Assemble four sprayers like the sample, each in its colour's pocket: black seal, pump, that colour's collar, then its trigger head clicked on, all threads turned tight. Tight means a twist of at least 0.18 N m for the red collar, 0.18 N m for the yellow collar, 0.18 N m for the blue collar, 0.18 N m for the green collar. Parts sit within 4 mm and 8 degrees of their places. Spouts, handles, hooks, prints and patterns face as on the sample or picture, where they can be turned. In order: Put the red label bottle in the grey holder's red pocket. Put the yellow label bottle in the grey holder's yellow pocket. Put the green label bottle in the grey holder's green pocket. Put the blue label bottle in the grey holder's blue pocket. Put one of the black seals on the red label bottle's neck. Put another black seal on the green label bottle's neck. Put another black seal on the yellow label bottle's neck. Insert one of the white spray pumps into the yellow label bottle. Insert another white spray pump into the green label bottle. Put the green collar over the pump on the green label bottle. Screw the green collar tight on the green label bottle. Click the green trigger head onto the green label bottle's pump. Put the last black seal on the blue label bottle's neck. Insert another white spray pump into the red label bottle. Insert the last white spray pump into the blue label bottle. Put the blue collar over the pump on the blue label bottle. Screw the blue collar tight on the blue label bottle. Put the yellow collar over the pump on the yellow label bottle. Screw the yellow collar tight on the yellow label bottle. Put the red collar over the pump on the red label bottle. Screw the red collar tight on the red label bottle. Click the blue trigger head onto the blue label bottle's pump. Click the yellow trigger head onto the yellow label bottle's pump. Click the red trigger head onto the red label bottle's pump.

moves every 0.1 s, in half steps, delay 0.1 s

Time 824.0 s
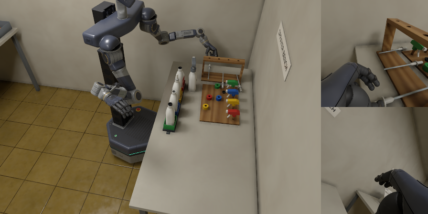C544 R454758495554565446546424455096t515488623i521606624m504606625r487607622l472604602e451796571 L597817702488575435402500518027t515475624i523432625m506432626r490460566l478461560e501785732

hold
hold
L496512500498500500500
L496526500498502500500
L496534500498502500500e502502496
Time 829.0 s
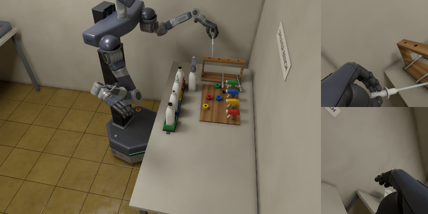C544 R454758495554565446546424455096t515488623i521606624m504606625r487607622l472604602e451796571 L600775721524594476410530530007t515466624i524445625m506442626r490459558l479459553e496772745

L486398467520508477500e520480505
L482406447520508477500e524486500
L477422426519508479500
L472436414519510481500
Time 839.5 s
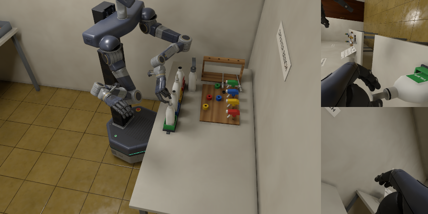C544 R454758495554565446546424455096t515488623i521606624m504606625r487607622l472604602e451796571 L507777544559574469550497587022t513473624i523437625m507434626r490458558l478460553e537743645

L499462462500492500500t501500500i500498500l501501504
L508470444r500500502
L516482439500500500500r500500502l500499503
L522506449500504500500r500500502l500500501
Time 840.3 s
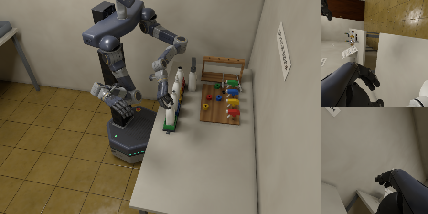C544 R454758495554565447546424455096t515488623i521606624m504606625r487607622l472604602e451796571 L511774527559575469550496587025t515473624i524433625m507433626r490459565l479461559e529740634

hold
hold
L500498504
hold
R500492504e500494500 L500492504e500486500
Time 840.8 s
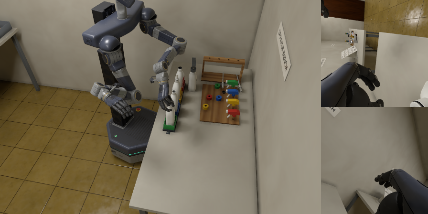C544 R454758495554565447546424455096t515488623i521606624m504606625r487607622l472604602e451796571 L512776525559574469550497587025t515473624i524433625m507433626r490460566l479461559e528741634

R500480502e500482500 L500480504e500476500
R498468502e500470502 L500466502e498468498
R498458504e500460500 L498458504e498460498
R500450504e502454494 L498450504e498454498
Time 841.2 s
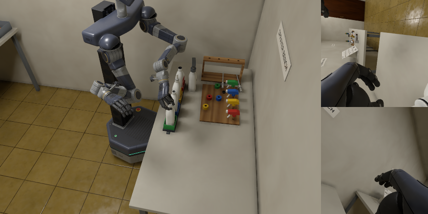C544 R454754495554565447546424455096t515488623i521606624m504606625r487607622l472604602e451793570 L512772525559574469550497587025t515473624i524433625m507433626r490460566l479461559e528736634

R500448504e505454492 L500448504e498456498
R500454504e502458496 L500452502e498458498
R500458502e500460500 L500458502e498460498
R500458502e500460500 L498460502e498462498
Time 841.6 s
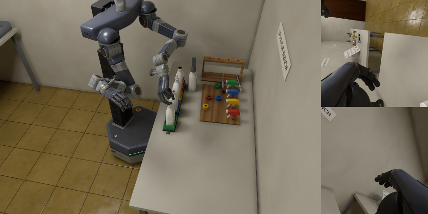C544 R454744495554565447546424455096t515488623i521606624m504606625r487607622l472604602e452783569 L512761525559574469550497587025t515473624i524433625m507433626r490460566l479461559e528726634

R498456502e500460500 L498458504e498462498
R498458504e500460502 L500458504e500460500
R500458504e502460502 L500460504e500460500
R500460504e502460502 L500460504e498462498
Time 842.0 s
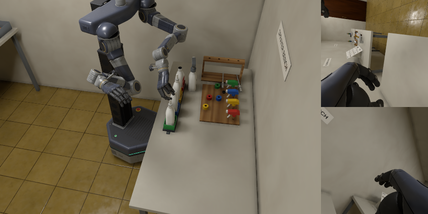C544 R454734495554565447546424455096t515488623i521606624m504606625r487607622l472604602e452774569 L512752525559574469550497587025t515473624i524433625m507433626r490460566l479461559e528717633

R500458504e500460500 L500458504e498460498
R500458504e500460500 L498458502e498460498
R498460502e500462502 L498460502e498462498
R498460502e500460502 L498460504e498462500
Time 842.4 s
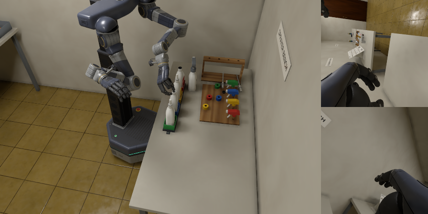C544 R454725495554565447546424455096t515488623i521606624m504606625r487607622l472604602e452765569 L512743525559574469550497587025t515473624i524433625m507433626r490460566l479461559e528708633

R500462504e500462506 L500464504e500462500
R500472504e497468516 L500472504e498466500
R500484504e497480512 L500484504
hold
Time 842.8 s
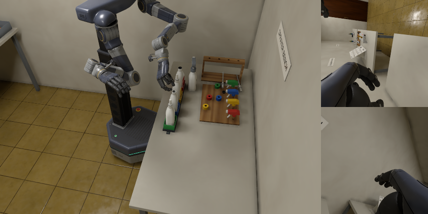C544 R454718495554565446546424455096t515488623i521606624m504606625r487607622l472604602e451757570 L512736525559575469550497587025t515473624i524433625m507433626r490460566l479461559e528700634

hold
hold
hold
hold
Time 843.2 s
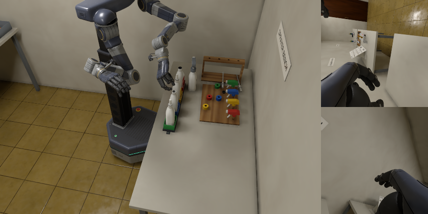C544 R454718495554565447546424455096t515488623i521606624m504606625r487607622l472604602e451756571 L512735525559575469550497587025t515473624i524433625m507433626r490460566l479461559e528699634

B502500498
B509502492
B520503483
B530504475
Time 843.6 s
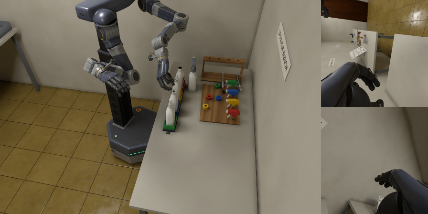C544 R453717495554565446546424454096t515488623i521606624m504606625r487607622l472604602e452756570 L512735525559574469550497586025t515473624i524433625m507433626r490460566l479461559e529699632

B538505468
B544507463
B549507459
B551507457
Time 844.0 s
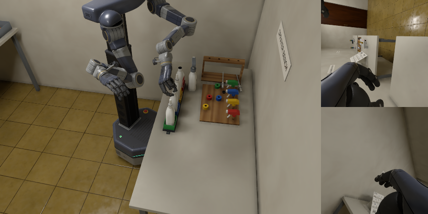C544 R454718487549565441541424450096t515488623i521606624m504606625r487607622l472604602e459756563 L515735511555574463559497581025t515473624i524433625m507433626r490460566l479461559e542699617

B551506457
B548506458
B544506462
B538505467
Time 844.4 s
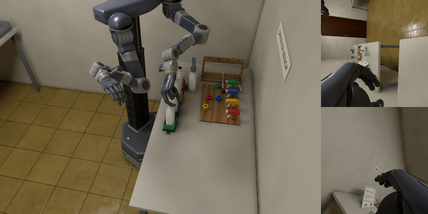C544 R453718476540565435534424445096t515488623i521606624m504606625r487607622l472604602e468756550 L517735492550575456569497573025t515473624i524433625m507433626r490460566l479461559e557699594

B530504474
B521503482
B511502491
hold
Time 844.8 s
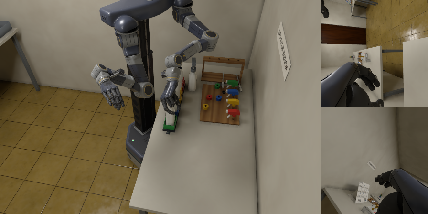C544 R452718469535565432530424442096t515488623i521606624m504606625r487607622l472604602e473756542 L516735480546575452575497567025t515473624i524433625m507433626r490460566l479461559e565699578

hold
hold
hold
hold
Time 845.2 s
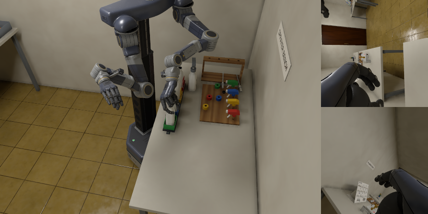C544 R451717470535564432529423442096t515488623i521606624m504606625r487607622l472604602e473756542 L515735480546574451575497566025t515473624i524433625m507433626r490460566l479461559e566699577

hold
hold
hold
hold
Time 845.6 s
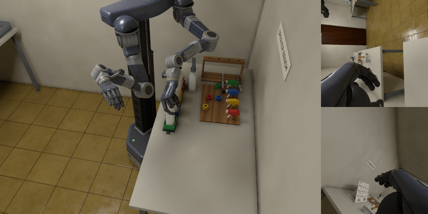C544 R452718469535565432529424442096t515488623i521606624m504606625r487607622l472604602e473756542 L516735479546575452575497566025t515473624i524433625m507433626r490460566l479461559e566699577

R498498504
R502498502
R504496500500498500500
R506492498498496502500e494500496
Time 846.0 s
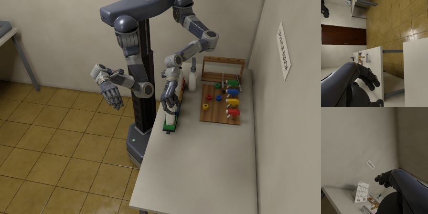C544 R451717470535565432529424442096t515488623i521606624m504606625r487607622l472604602e473756542 L516735480546574452575497566025t515473624i524433625m507433626r490460566l479461559e566699577

R506486496496494502500e488500493
R508482495496490502500e483498489
R511480493494488504500e479498487
R513480491494486506500e475498484
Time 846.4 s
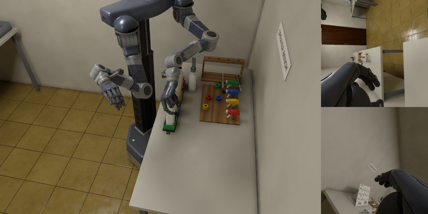C544 R453715468537564433533423445096t515488623i521606624m504606625r487607622l472604602e470755540 L516735480546574452575497566025t515473624i524433625m507433626r490460566l479461559e566699577

R515478491496484506500e467498484
R515478491495484508500e461496483
R515482491495482510500e457496483
R513486493497480510500e453494485
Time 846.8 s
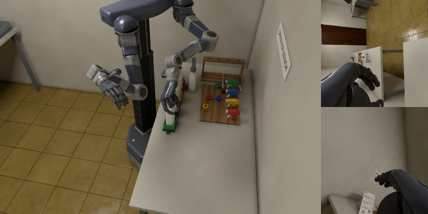C544 R456711465542563435543423453096t515488623i521606624m504606625r487607622l472604602e463755536 L516735480546574452575497566025t515473624i524433625m507433626r490460566l479461559e566699577

R510492495501480512500e447494488
R510498497503480512500e444494492
R508506499505480512500e442494496
R502516500509482515500e440494500
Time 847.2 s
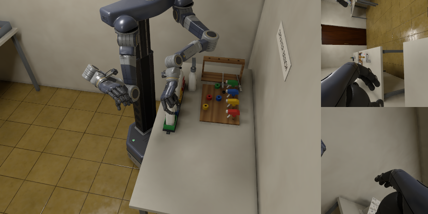C544 R459710464545567441555427459096t515488623i521606624m504606625r487607622l472604602e452753533 L516735480546574452575497566025t515473624i524433625m507433626r490460566l479461559e566699577

R498522502511484515500e440492504
R494528504513484513500e439492508
R489536507517486513500e441492512
R487538509517488513500e447492514
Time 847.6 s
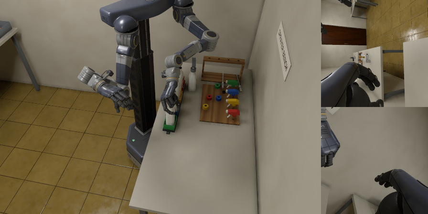C544 R459715463544577454569438462096t515488623i521606624m504606625r487607622l472604602e438752534 L516735480546574452575497566025t515473624i524433625m507433626r490460566l479461559e566699577

R485538511517490511500e451492517
R483540513518492507500e455492519
R481538515518494507500e461494517
R481532515516496507500e469494516
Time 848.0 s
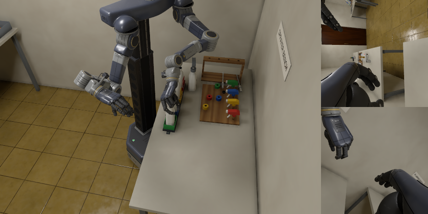C544 R455725466540586469577450461096t515488623i521606624m504606625r487607622l472604602e427750538 L516735480546574452575497566025t515473624i524433625m507433626r490460566l479461559e566699577

R485526513512498505500e475494514
R489520511510498503500e481494511
R491514509508498503500e485496507
hold
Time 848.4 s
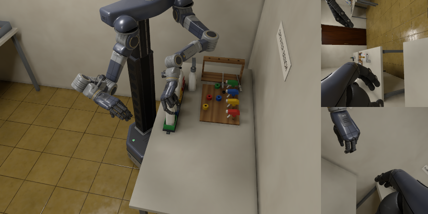C544 R451732468538590479580457458096t515488623i521606624m504606625r487607622l472604602e421749541 L516735480546574452575497566025t515473624i524433625m507433626r490460566l479461559e566699577

R500500504
hold
hold
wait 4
R502496506
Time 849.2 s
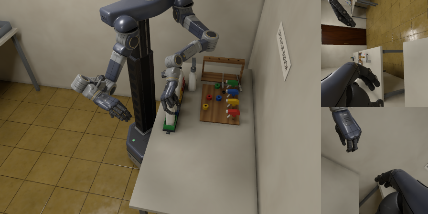C544 R451733469537591481580458457096t515488623i521606624m504606625r487607622l472604602e420749542 L516735480546574452575497566025t515473624i524433625m507433626r490460566l479461559e566699577

hold
R500498504
hold
L503500508500502500500t500507500i500493500m500493499
L509502517502504500500t500512500i500488500m500488499
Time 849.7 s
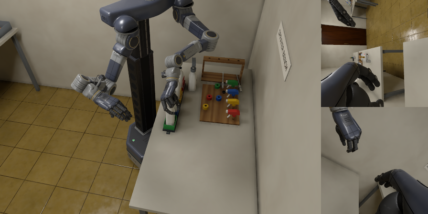C544 R451733469537591481580458457096t515488623i521606624m504606625r487607622l472604602e420749542 L516735480546574452575497566025t515473624i524433625m507433626r490460566l479461559e566699577

L516506527506508500500m500489500
L523510540508514501500
L529516548508516501500
L534524556510520501500
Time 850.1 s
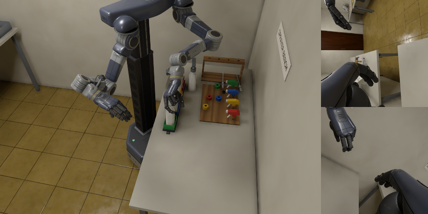C544 R451733469537591481580458457096t515488623i521606624m504606625r487607622l472604602e420749542 L520737486542577451580494560048t515485624i524421625m507421625r490460566l479461559e572700581

L540528565514524501500e555512544
L545532575516526499500
L548536582518528499500
L550538584518530501500
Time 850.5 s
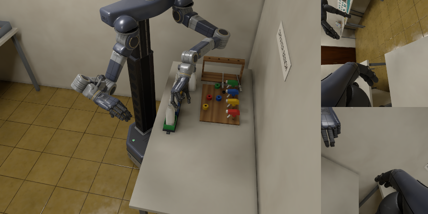C544 R451733469537591481580458457096t515488623i521606624m504606625r487607622l472604602e420749542 L528744501533582452590489543049t515485624i524421625m507421625r490460566l479461559e584704591

L552538586518532501500
L552540586520532499500e538518561
L552540584520532499500
L552540584520532499500
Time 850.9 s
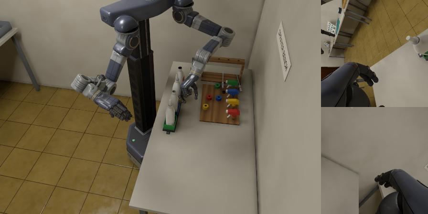C544 R451732469537591481580458457096t515488623i521606624m504606625r487607622l472604602e420749542 L539753519522588457597485519049t515485624i524421625m507421625r490460566l479461559e594710606

L552542586520532499500
L552542586520532499500e517514549
L552542584520532499500e515508545
L552542584520530499500e511510541
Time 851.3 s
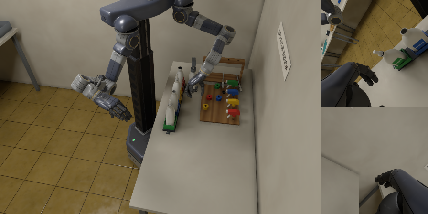C544 R451733469537591481580458457096t515488623i521606624m504606625r487607622l472604602e420749542 L550762538512593466598484492049t515485624i524421625m507421625r490460566l479461559e599715618

L552544584520530499500e509510539
L550544584518532499500e508506535
L550544584520532499500e508500533
L550544584520532499500
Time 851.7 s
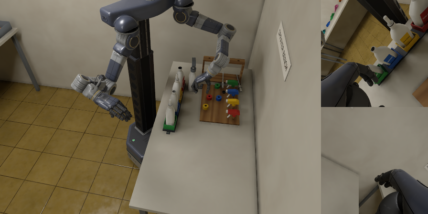C544 R451733469537591481580458457096t515488623i521606624m504606625r487607622l472604602e420749542 L561772556505597476593487467049t515485624i524421625m507421625r490460566l479461559e601717628

L548542584520532499500
L548544584518530499500
L546544583518530499500e504498522
L546546583518530499500e505494520
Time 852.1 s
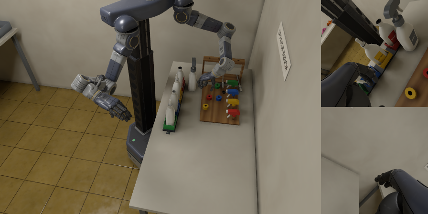C544 R451733469537591481580458457096t515488623i521606624m504606625r487607622l472604602e420749542 L571782575501599489583493444049t515485624i524421625m507421625r490460566l479461559e602718635

L546544583516526499500e502498526
L544546583512518499500e501504538
L544546583506510498500e501504550
L544544585e498504560
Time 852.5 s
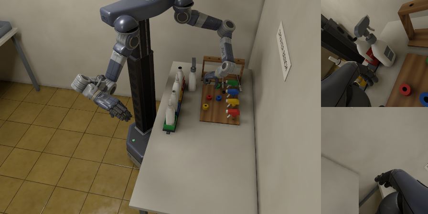C544 R451733469537591481580458457096t515488623i521606624m504606625r487607622l472604602e420749542 L581793593500600499572500431049t515485624i524421625m507421625r490460566l479461559e603718642

L544544585
L544546585
L544546583
L543544581e489502547
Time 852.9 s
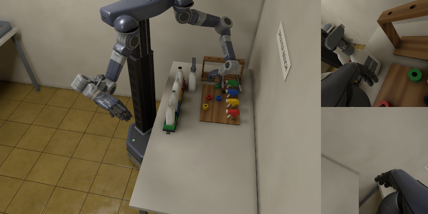C544 R451732469537591481580458457096t515488623i521606624m504606625r487607622l472604602e420749542 L591803612500600499571500430049t515485624i524421625m507421625r490460566l479461559e601719657

L539542577e491498537
L535536567
L528530556
L521524544
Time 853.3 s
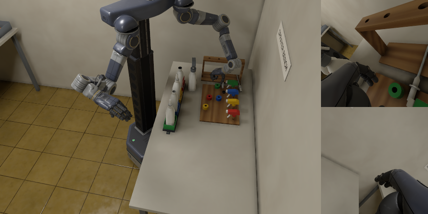C544 R451732469537591481580458457096t515488623i521606624m504606625r487607622l472604602e420749542 L599812628500600500571500430049t515485624i524421625m507421625r490460566l479461559e598720666

L514518529
L505508512
hold
hold
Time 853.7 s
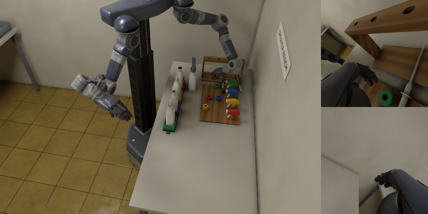C544 R451732469537591481580458457096t515488623i521606624m504606625r487607622l472604602e420749542 L602815633500600500571500430049t515485624i524421625m507421625r490460566l479461559e597721669

hold
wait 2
L498498500
hold
hold
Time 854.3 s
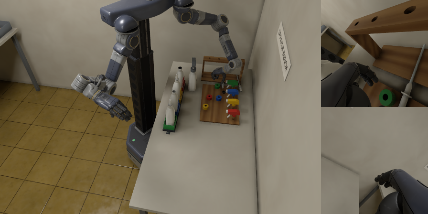C544 R451732469537591481580458457096t515488623i521606624m504606625r487607622l472604602e420749542 L602815633500600500571500430049t515485624i524421625m507421625r490460566l479461559e597721669

hold
L500518502
L498536502
L498542502
L500542502
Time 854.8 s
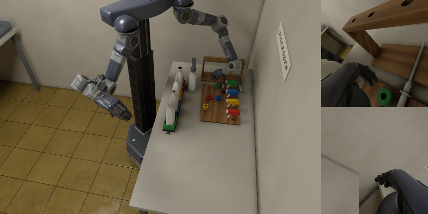C544 R451732469537591481580458457096t515488623i521606624m504606625r487607622l472604602e420749542 L601819633500600500571500430049t515485624i524421625m507421625r490460566l479461559e596723667

L498536502
L498528502500500500500
L500514502
hold
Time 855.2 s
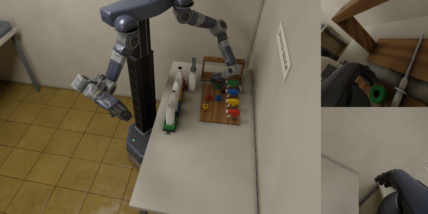C544 R451732469537591481580458457096t515488623i521606624m504606625r487607622l472604602e420749542 L601827633500600500571500430049t515485624i524421625m507421625r490460566l479461559e595728664

hold
hold
L498500502t500491500i500508500m500509500
Lt500488500i500512500m500512500
Lt500498500i500500501m500501500
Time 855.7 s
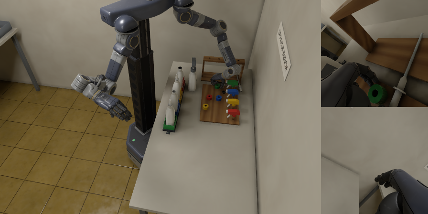C544 R451732469537591481580458457096t515488623i521606624m504606625r487607622l472604602e420749542 L601827633500600500571500430041t515481624i524425625m507425625r490460566l479461559e595728664

Lt501495499i500501500m500501499r500500499l500500499
Lt501491498i499503499m499503498r500500497l501500497
Lt501488498i499507499m499506499
Lm500506499r500500497l501499497
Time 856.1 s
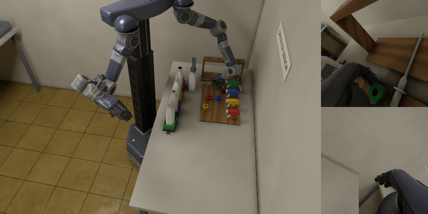C544 R451732469537591481580458457096t515488623i521606624m504606625r487607622l472604602e420749542 L601827633500600500571500430033t515476624i524428625m506428625r490460564l479461558e595728664

Lr500500497l501500497
Lt500490498l500500498
Lr500500497l500500498
Ll500500498
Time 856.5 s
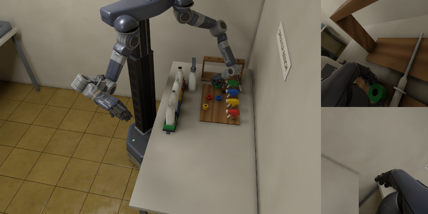C544 R451732469537591481580458457096t515488623i521606624m504606625r487607622l472604602e420749542 L601827633500600500571500430032t515476624i524429625m506429625r491460561l479461555e595728664

Lt501490498r500499497l500499498
hold
L500494500
L498486500r499499499l500499499e508488499
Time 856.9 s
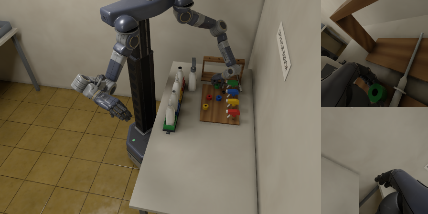C544 R451732469537591481580458457096t515488623i521606624m504606625r487607622l472604602e420749542 L601827633500600500571500430032t515476624i524429625m506429625r491459557l479460552e595728664

L494478498500498500500
L491472489500494500500
L483468481500488500500r500499499l500499499
L476466472500484500500
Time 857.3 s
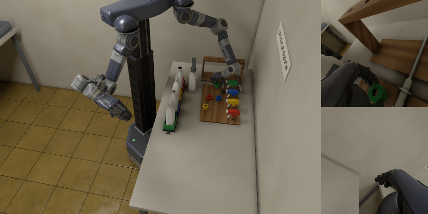C544 R451732469537591481580458457096t515488623i521606624m504606625r487607622l472604602e420749542 L600822631500600500574500432032t515476624i524429625m506429625r490459557l478459552e596725665

L468464466500480500500
L465462459500478500500
L459458453500476500500
L454454445500474502500e504496494
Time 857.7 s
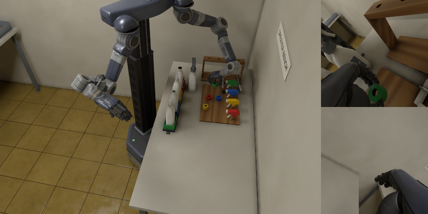C544 R451732469537591481580458457096t515488623i521606624m504606625r487607622l472604602e420749542 L593814622500600500583500445032t515476624i524429625m506429625r490458556l478458551e596725666

L448450440500472500500e505496490
L444448436500470500500e501502492
L442448434498468500500e501506490
L443448432498466500500e501506486
